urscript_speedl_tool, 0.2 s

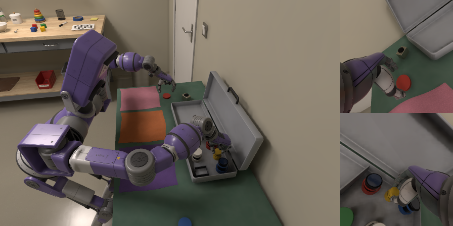R 224 756 635, 0 100 0, 98 0 17, 25, tips 14 26 124, 24 66 125, 7 67 125, -10 43 55. L -22 762 1149, -1 100 -1, -99 -1 -17, 68, tips 15 -5 125, 23 -88 125, 7 -88 125, -10 -40 66. Base. Camera 1613, 0 64 77, 100 0 0

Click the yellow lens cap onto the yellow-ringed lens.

speedl(in_tool([0.000, 0.000, 0.011, 0.00, 0.00, 0.00]), a=5) # right
rq_move(228) # right
set_thumb([0.000, 0.000, 0.000]) # right
set_index([0.000, 0.000, 0.000]) # right
set_middle([0.000, 0.000, 0.000]) # right
set_ring([0.000, 0.000, 0.000]) # right
speedl(in_tool([0.000, 0.000, 0.000, 0.00, 0.00, 0.00]), a=5) # left
rq_move(75) # left
set_thumb([0.000, 0.000, 0.000]) # left
set_index([0.000, 0.000, 0.000]) # left
set_middle([0.000, 0.000, 0.000]) # left
set_ring([0.000, 0.000, 0.000]) # left
set_base([0.000, 0.000, 0.00])
